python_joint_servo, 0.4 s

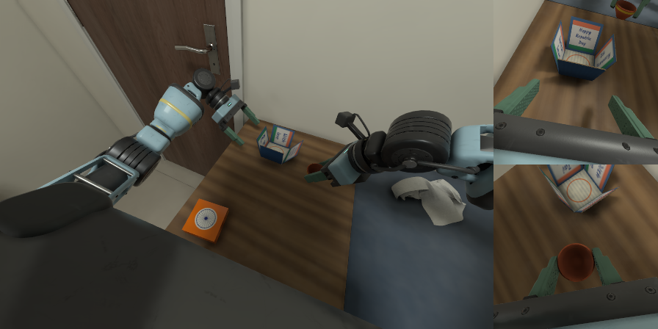R joints 136 36 -109 114 -92 48 16, 507 -57 87, 22 42 -88, 89 -46 0, 52. L joints 86 25 -28 61 91 -96 104, 624 181 57, -9 -79 -61, -99 12 -1, 110. Torso joints 334. Base. Camera 207 27 447, 57 22 -80, 36 -93 0
right.servo_j([2.366, 0.630, -1.904, 1.983, -1.604, 0.842, 0.283])
right.gripper.move(0.052)
left.servo_j([1.502, 0.435, -0.492, 1.061, 1.589, -1.680, 1.810])
left.gripper.move(0.110)
torso.move(0.334)
base.move(0.000, 0.000, 0.000)

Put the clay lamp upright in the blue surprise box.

right.servo_j([2.292, 0.391, -1.770, 1.575, -1.339, 0.944, -0.174])
right.gripper.move(0.048)
left.servo_j([1.503, 0.435, -0.491, 1.062, 1.590, -1.681, 1.811])
